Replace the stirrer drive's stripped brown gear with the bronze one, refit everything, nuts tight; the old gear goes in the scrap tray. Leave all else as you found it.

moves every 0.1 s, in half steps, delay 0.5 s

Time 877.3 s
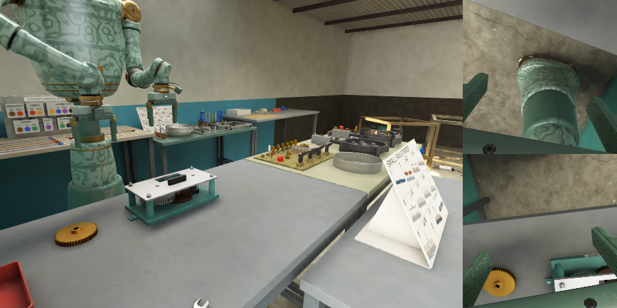C515 R384549465500600501561499579110e328455439 L427541518499600500438499422110e382492575

hold
Le518500513
L500498500e546500533
L500498500e569496546
Le577488548
L500500500e583478544
Le584470538
L498500499e584464533
Le583458526
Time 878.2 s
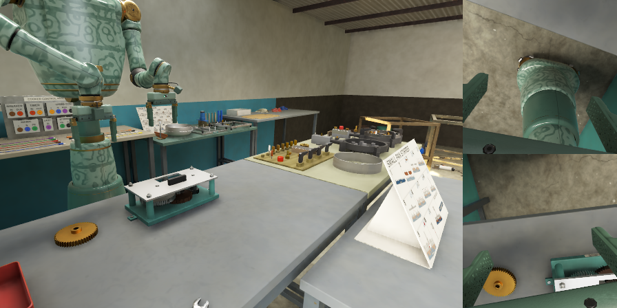C515 R384550465500600501561499579110e328455439 L427540518500600500438500422110e390492580

Le580452518
L499498502e576446512
Le571442505
L497498501499500502500e565440498
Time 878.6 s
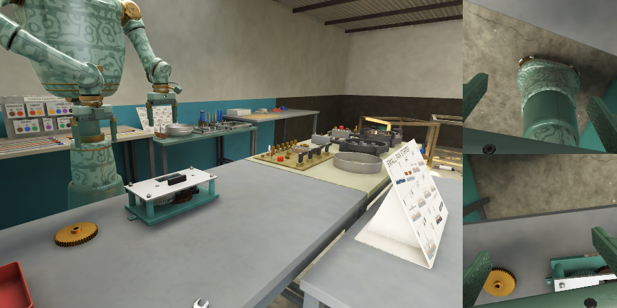C515 R384550465500600501561499579110e328455440 L427541518500600500438500421110e407486588

Le560438491
Le553436486
L500498500499500502500e548436478
Le543436474
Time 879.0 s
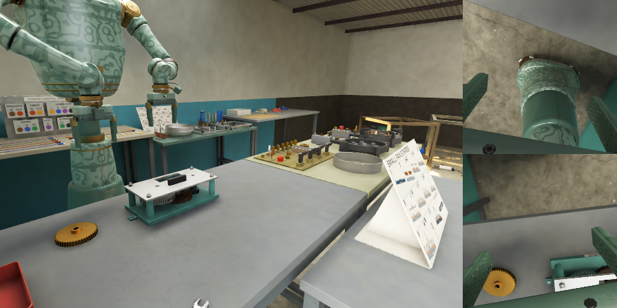C515 R384550465500600501561499579110e328455439 L427541518500600500438500421110e423475590

Le539434470
L497498501e531432462
Le524434458
Le515454469
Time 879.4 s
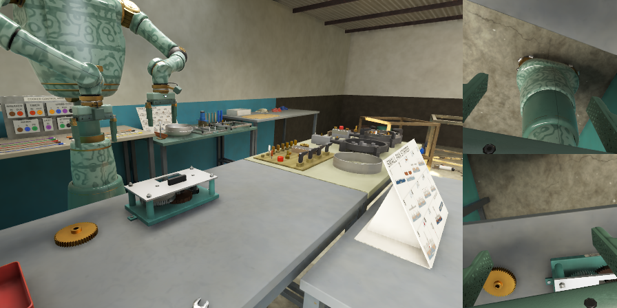C515 R385550465500600501561499579110e328455440 L426541518500600500438500421110e434463587

hold
L499500502
hold
hold
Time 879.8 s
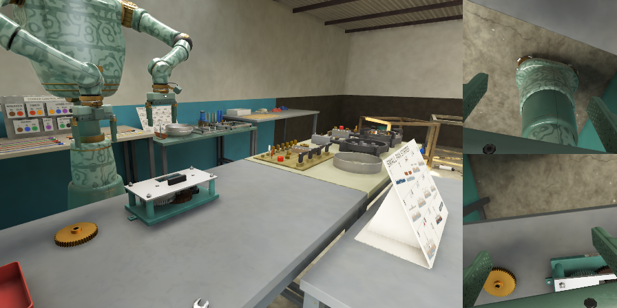C515 R385550465500600501561499579110e328455440 L427541518500600500438500421110e441449579

hold
R498498499
L500498500
R499498502e500502496 Le504502502
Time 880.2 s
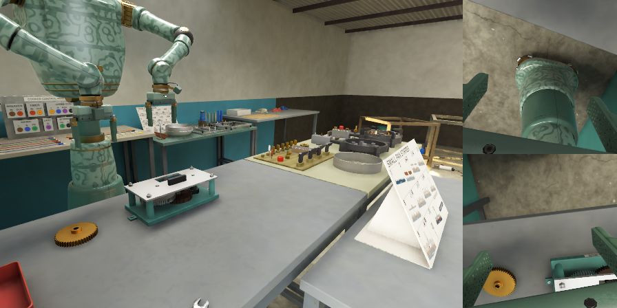C515 R385550465500600501561499579110e328455440 L427541518500600500438500421110e442446578

Re498508495
Re499508493 Le505506503
Re499506493 Le505504503
Re500508491 Le507506503
R500498500e498510490 Le507508503
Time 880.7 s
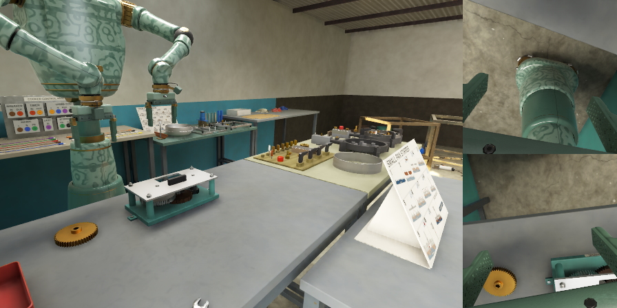C515 R384549465500600501561499579110e328455439 L427540518500600500438500421110e442446578

Re496512489 L497498501e508510506
Re497512488 Le508510506
R499498502e499514488 Le508512506
Re499514488 Le508512506
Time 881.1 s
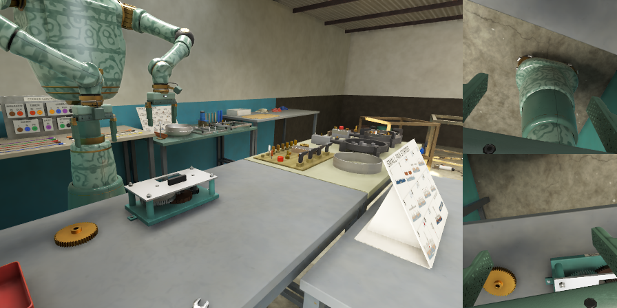C515 R384549465500600501561499579110e328457438 L427540518500600500438500421110e443448578

Re497516488 Le508514506
Re498516486 Le508514506
Re498518486 L500498500e509516504
Re498518486 Le509516504
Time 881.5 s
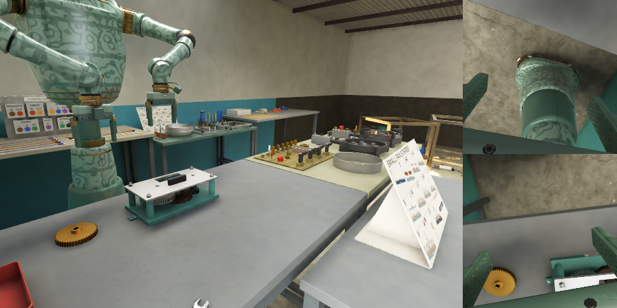C515 R384549465500600501561499579110e327460435 L426540518500600500438500421110e445450579

Re497520488 Le508516506
Re499518488 Le508514506
Re499518488 Le509514504
Re499520488 Le509516504
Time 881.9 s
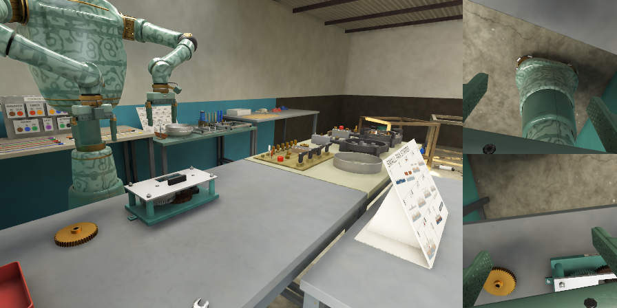C515 R384549465500600501561499579110e327463432 L427540518500600500438500421110e447453580

R500498500e499520488 Le508518506
Re501520489 Le506518505
Re501520489 Le507516503
Re501520489 Le507516503
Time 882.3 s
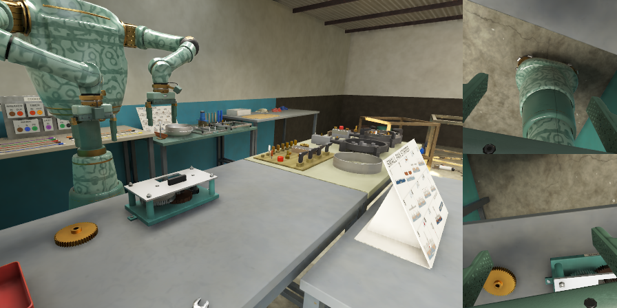C515 R384549465500600501561499579110e326467430 L427540518500600500438500421110e448457582

Re501522489 Le507518503
R499500502e500522491 Le506518505
Re500520491 Le505516503
Re500518491 Le505514503
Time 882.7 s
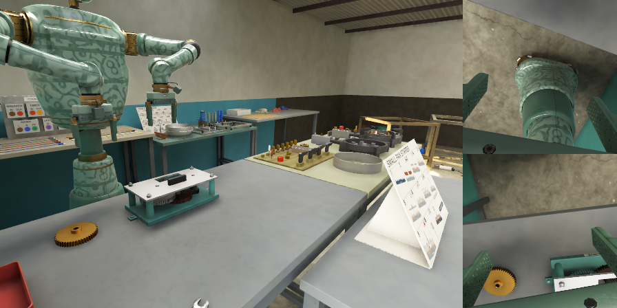C515 R384549465500600501561499579110e326471427 L427540518500600500438500421110e450460583

R500500500e500520491 Le505516503
Re502520492 Le505516503
Re502520492 Le505516503
Re502520492 Le505516503
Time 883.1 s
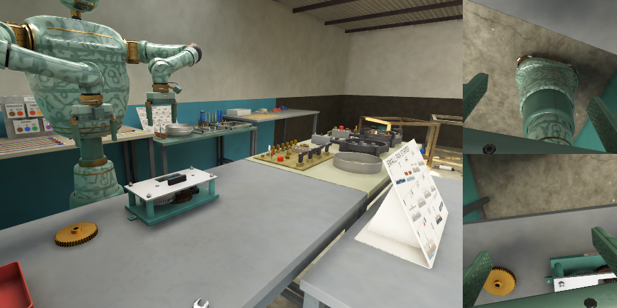C515 R384549465500600501561499579110e326476425 L427540518500600500438500421110e451464583

Re502520492 Le504516502
R499500502e502520492 Le504516502
Re502520492 L499502502e504514502
Re502520492 Le504514502
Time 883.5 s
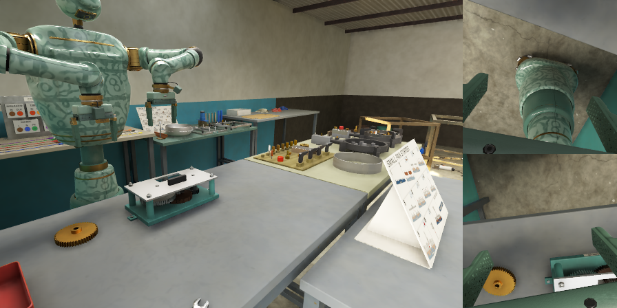C515 R384549465500600501561499579110e326480424 L427540518500600500438500421110e452467584

Re503518495 Le504514502
Re503514495 Le502512501
Re502510496 Le502510501
R499502502e502512496 Le502510501
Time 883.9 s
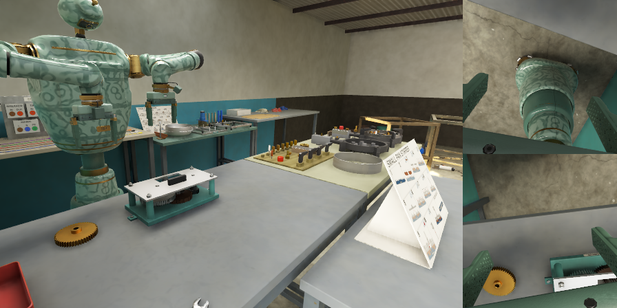C515 R384549465500600501561499579110e326484422 L427540518500600500438500421110e453470584

R502500501e502508496 Le502506501
Re502508496
hold
Re499504497 L498502499e500504500
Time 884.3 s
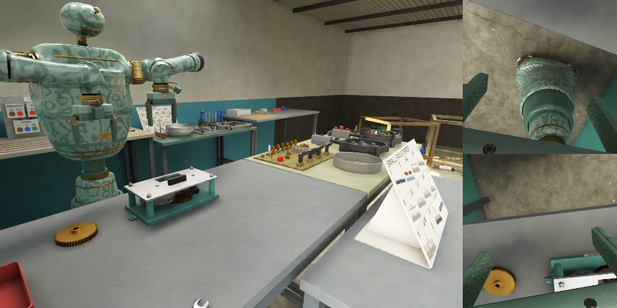C515 R384549465500600501561500579110e326487421 L427540518500600500438500421110e454473585

hold
hold
L500498500
hold
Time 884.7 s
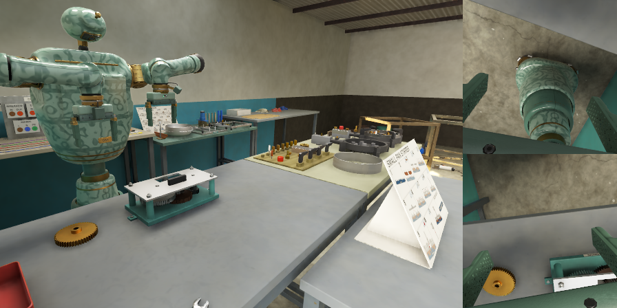C515 R385549465500600501561500579110e327488420 L427540518500600500438500421110e454474585

hold
hold
hold
B502500500
